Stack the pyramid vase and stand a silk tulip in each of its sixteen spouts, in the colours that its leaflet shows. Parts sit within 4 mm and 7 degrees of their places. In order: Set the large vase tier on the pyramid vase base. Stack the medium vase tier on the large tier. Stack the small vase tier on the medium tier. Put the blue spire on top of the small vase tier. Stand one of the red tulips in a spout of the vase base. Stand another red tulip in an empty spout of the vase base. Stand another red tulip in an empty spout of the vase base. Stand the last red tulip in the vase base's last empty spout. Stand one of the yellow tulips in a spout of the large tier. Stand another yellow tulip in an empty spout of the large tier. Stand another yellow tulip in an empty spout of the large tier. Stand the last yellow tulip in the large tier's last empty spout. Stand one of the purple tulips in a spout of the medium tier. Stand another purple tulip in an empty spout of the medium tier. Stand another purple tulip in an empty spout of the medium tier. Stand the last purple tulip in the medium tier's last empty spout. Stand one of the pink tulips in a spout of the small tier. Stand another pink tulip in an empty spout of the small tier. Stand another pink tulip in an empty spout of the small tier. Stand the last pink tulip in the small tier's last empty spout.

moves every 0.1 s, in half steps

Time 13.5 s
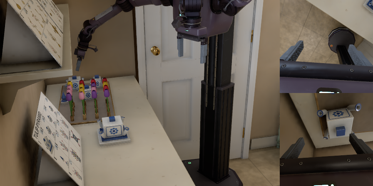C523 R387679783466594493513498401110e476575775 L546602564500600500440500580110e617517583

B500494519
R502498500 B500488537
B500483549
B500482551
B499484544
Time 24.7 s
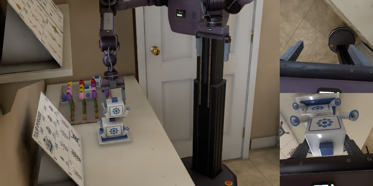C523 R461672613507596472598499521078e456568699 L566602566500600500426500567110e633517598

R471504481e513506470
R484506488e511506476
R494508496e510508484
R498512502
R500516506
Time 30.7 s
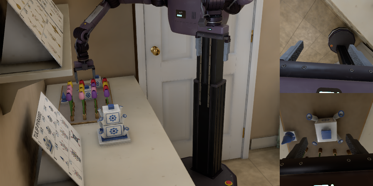C523 R409684727500600500595500531093e457566761 L566602567500600500426500567110e632517598

R504542498500500502500
R502554500
R502554500
R502544500498500500463
R504528500
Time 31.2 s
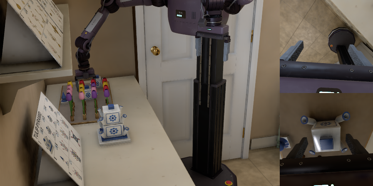C523 R409697726500600500595500532093e454573754 L565602566500600500426500567110e632517598

R504514502
R502504500
hold
hold
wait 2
R502498500500500500490
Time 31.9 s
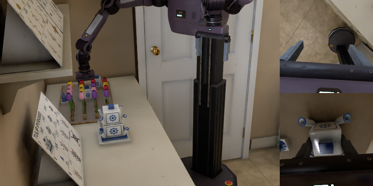C523 R409700727500600499595500531064e454574752 L566602566500600500426500567110e632517598

hold
hold
R502482500
R504462500
R510432502502500502500
R518404501504502502500
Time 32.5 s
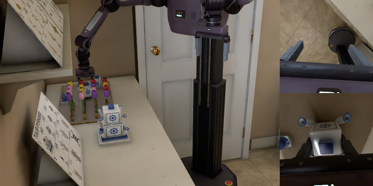C523 R410692727499600500595501532064e455570758 L565602566500600500426500567110e632517598

R532384497506502500500
R544378491510502500500
R553380480512504502500
R559390468510504502500
R555412464508502500500
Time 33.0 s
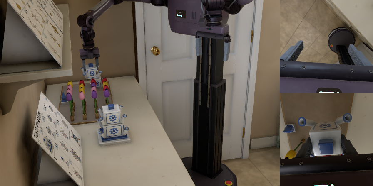C523 R421661722498600508596500529064e463563772 L566602567500600500426500567110e632517598

R547434467508502500500
R539452469506502500500
R531464471504502500500e485484478 Le496500496
R529470473504502500500e485472474 Le496500496
R537464463504502500500e483458467
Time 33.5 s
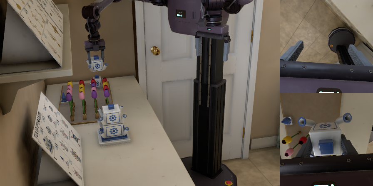C523 R431648714498599513596499527064e461559769 L565602566500600500426500567110e632517598

R548458450504502500500e479450453
R560454430506502502500e472442431
R569456412506504502500e469438405
R573464400506504502500e472440387
R571474392504504500500e482450374
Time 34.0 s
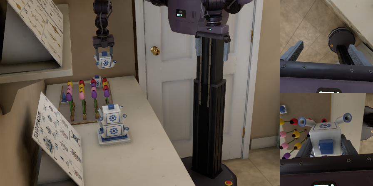C523 R447638693497598519597499524064e454544749 L566602566500600500426500567110e632517598

R569484386e494454368
R562492384500502500500e506462364
R558500380498502500500e512482368
R552506378496502500500e518502373
R544514377496502500500e526514377
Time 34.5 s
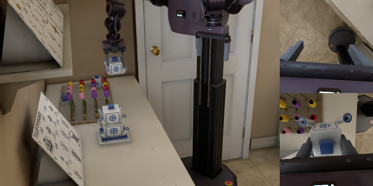C523 R463637661497598519598499521064e455536713 L566602566500600500426500567110e633517598

R538520375494502500500e534522383
R528526373490502498500e541528391
R516530375488502498500
R500532384488500498500
R485532394486498498500
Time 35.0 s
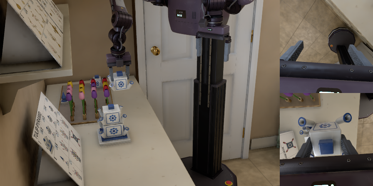C523 R469645626498599513598499520064e466545685 L566602566500600500426500567110e633517598

R471528419484500498500
R460524443484500500500
R459522467488500500500
R462522485490500500500
R472520495
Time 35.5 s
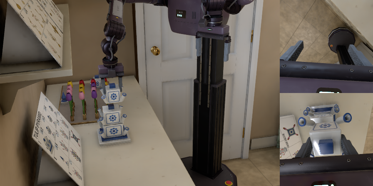C523 R460653610499600501598500520064e470553678 L566602566500600500426500567110e633517598

R486514500496500500500
R496506504
hold
R500496504
hold
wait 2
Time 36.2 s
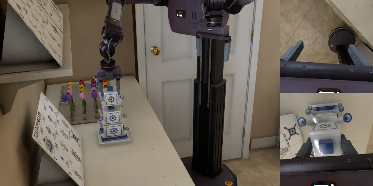C523 R458656610499600500598501520064e470555678 L566602566500600500426500567110e633517598

R500498506
R498498508
R496496508
hold
hold
